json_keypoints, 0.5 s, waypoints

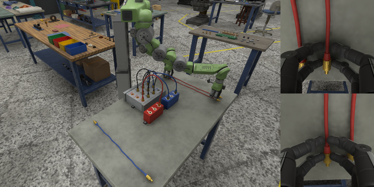R 646 -325 19, 2 -1 -100, 69 72 1, 3, tips 18 -12 143, 18 7 142, -18 11 143, -18 -12 143. L 305 -7 14, -1 1 -100, -68 -73 0, 12, tips 18 15 144, 18 -13 144, -18 -15 144, -18 14 144. Base. Camera 69 -1376 852, -2 80 -60, 100 2 -1
{"right": {"points": [643.0, -324.3, 139.0, 637.6, -333.8, 19.0, 653.5, -317.2, 19.2], "thumb": [18.2, -11.8, 142.8], "index": [18.4, 7.2, 141.6], "middle": [-18.4, 11.4, 142.9], "ring": [-18.4, -12.0, 142.7]}, "left": {"points": [306.9, -9.2, 133.7, 294.6, -19.0, 13.6, 316.3, 4.1, 13.7], "thumb": [18.1, 14.7, 144.0], "index": [18.4, -13.0, 143.7], "middle": [-18.4, -14.8, 144.0], "ring": [-18.4, 14.4, 144.2]}, "base": [0.0, 0.0, 0.000]}

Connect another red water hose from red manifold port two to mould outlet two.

{"right": {"points": [641.2, -324.0, 132.5, 627.2, -341.9, 12.4, 659.4, -308.2, 12.7], "thumb": [18.2, -21.2, 147.0], "index": [18.4, 21.1, 146.5], "middle": [-18.4, 22.1, 147.6], "ring": [-18.4, -22.3, 147.4]}, "left": {"points": [306.9, -9.4, 131.1, 288.1, -26.4, 11.0, 322.9, 10.7, 11.1], "thumb": [18.1, 23.8, 147.4], "index": [18.4, -23.4, 146.7], "middle": [-18.4, -24.2, 148.0], "ring": [-18.4, 24.4, 148.0]}, "base": [0.0, 0.1, 0.000]}
